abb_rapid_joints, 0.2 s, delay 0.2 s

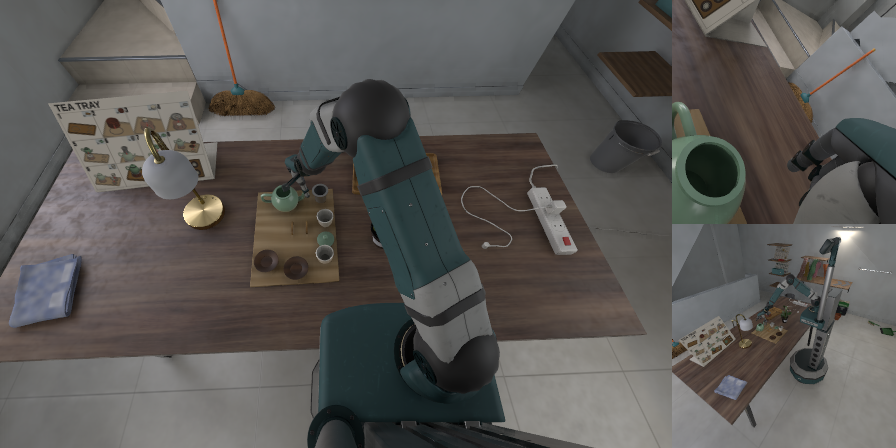R joints -28 48 100 -5 -4, 594 296 107, 3 -3 -100, 86 52 1, 70, tips 15 -11 123, 15 104 124, 7 44 74. Torso joints 663. Base. Head 0 60. Camera 7 173 848, 50 0 -87, 0 -100 0
MoveAbsJ [-27.8,47.9,100.1,-5.4,-4.2], vmax, fine, tool0;
g_MoveTo 70.0;
Set_thumb [15.1,-10.9,123.1];
Set_index [15.3,104.4,124.2];
Set_middle [6.6,43.8,74.1];
Set_torso [662.6];
Set_base [0.0,0.0,0.0];
Set_head [0.1,60.0];

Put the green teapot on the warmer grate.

MoveAbsJ [-32.7,47.9,98.4,-3.1,-0.2], vmax, fine, tool0;
g_MoveTo 70.3;
Set_thumb [15.1,-11.3,123.0];
Set_index [15.3,104.4,124.3];
Set_middle [6.6,43.8,74.2];
Set_base [0.1,0.0,0.0];
